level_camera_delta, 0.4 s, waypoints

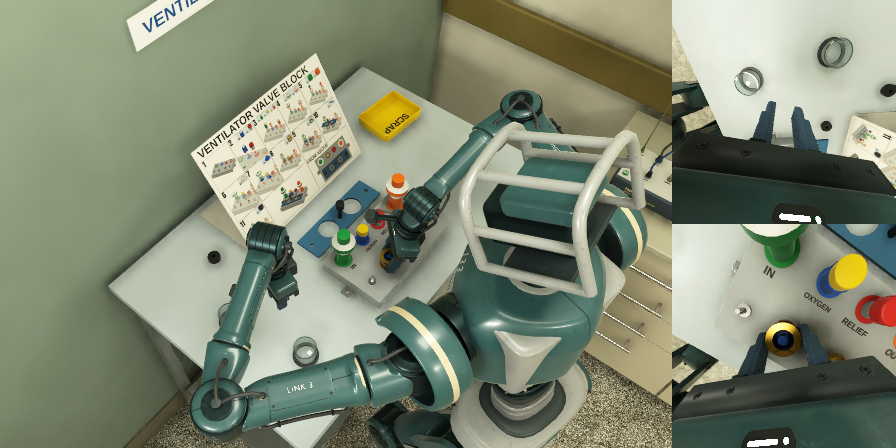R 117 1246 778, -25 97 -2, -10 0 100, 44. L -126 1145 623, 0 100 0, -55 0 83, 24. Base. Camera 1299, 0 82 58, 100 1 0

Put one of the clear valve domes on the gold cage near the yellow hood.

R500498500501500501509 L501500500500500500540 B500500500
